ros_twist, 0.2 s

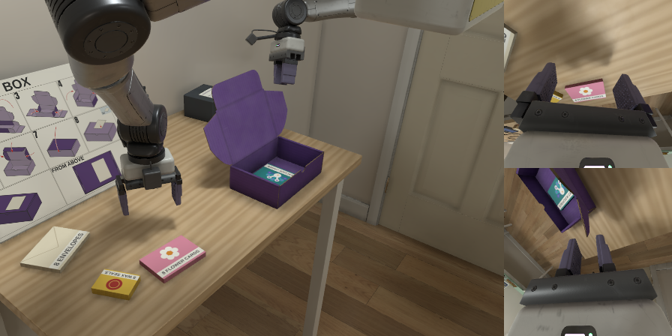R 376 -127 1001, -23 36 -90, 84 -39 -37, 28. L 362 371 876, 0 -1 -100, -51 -86 1, 94. Base. Camera -238 873 1408, 50 -71 -51, -80 -60 5

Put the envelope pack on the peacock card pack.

right_twist: {linear: {x: 0.000, y: 0.000, z: 0.000}, angular: {x: 0.00, y: 0.00, z: 0.00}}
right_gripper: {position: 0.028}
left_twist: {linear: {x: 0.149, y: 0.252, z: -0.036}, angular: {x: -0.01, y: -0.03, z: -0.92}}
left_gripper: {position: 0.094}
cmd_vel: {linear: {x: 0.000, y: 0.000}, angular: {z: 0.00}}
